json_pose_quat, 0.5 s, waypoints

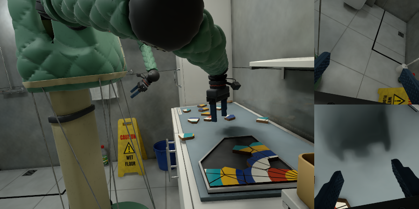R 612 -88 70, 1 0 -100, -57 -82 -1, 76. L 64 433 122, -82 -14 -55, -29 94 20, 110. Camera 515 -877 305, -20 96 -20, 98 18 -11
{"right": {"position": [0.612, -0.088, 0.070], "rotation": [0.003, -0.954, 0.299, -0.002], "gripper": 0.076}, "left": {"position": [0.064, 0.433, 0.122], "rotation": [0.475, 0.179, -0.862, -0.018], "gripper": 0.110}}

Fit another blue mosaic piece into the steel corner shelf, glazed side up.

{"right": {"position": [0.588, 0.043, 0.061], "rotation": [0.003, -0.996, 0.093, 0.000]}, "left": {"position": [0.064, 0.434, 0.122], "rotation": [0.474, 0.178, -0.862, -0.019]}}
